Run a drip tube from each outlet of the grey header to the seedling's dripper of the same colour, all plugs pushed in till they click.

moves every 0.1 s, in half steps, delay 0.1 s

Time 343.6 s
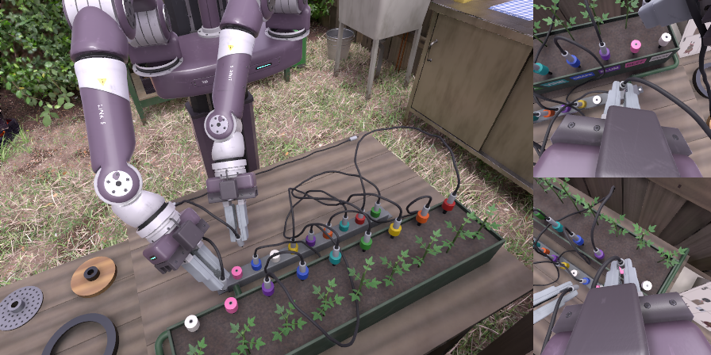C545 R474633315560574469459495409011e432545384 L476643341508573433400506494011e489558430

R501534501504504496500e501514486 L488562495497496508500e495566491
R503522503501502499500e501506489 L494540500e497546494
R503510503e502504490 L497522503e500526497
R500502503 L498508504e500512497
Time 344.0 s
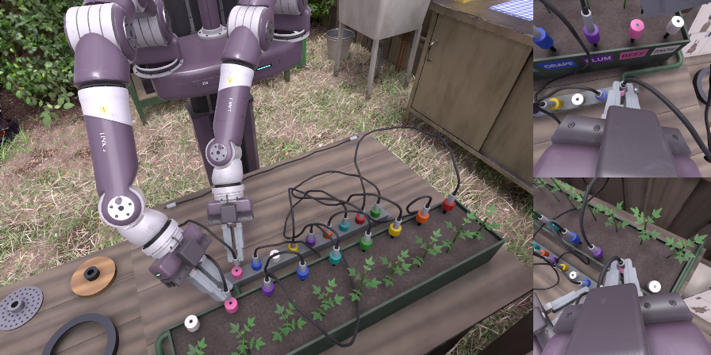C545 R474640314561573471457500410011e432548380 L474655339506573432400500491011e488568429

Le500504497
hold
hold
hold
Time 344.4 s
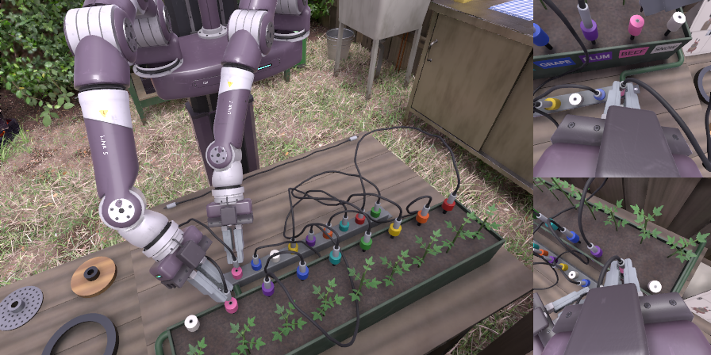C545 R473640314561574471457500410011e432548380 L474656339506573432400500492011e488568429

hold
hold
R504496504 L504498504
hold
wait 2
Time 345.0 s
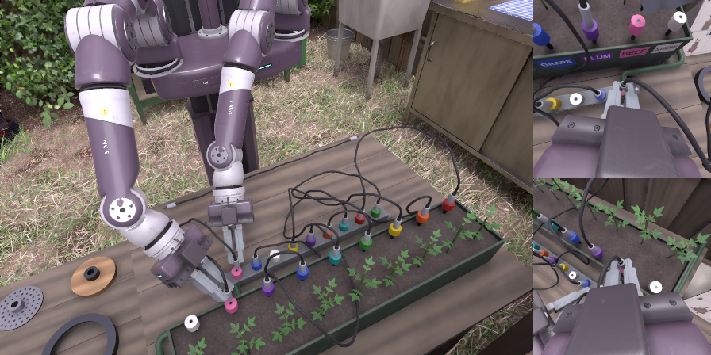C545 R474640315561574471457500410011e432548380 L474656340506573432400500492011e488568429

hold
R500504503 L497502503
R500510506 L494508503
R501512504 L496508501
R500508503 L496504501
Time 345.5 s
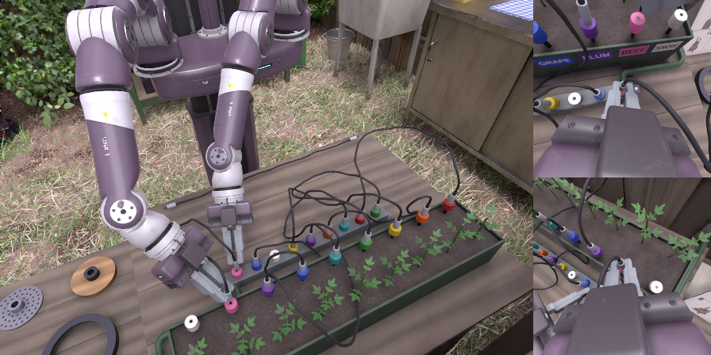C545 R474642315561574471457500410011e432549380 L473657340506573432400500491011e487570429

R500504503 L500502503
hold
hold
L500496503
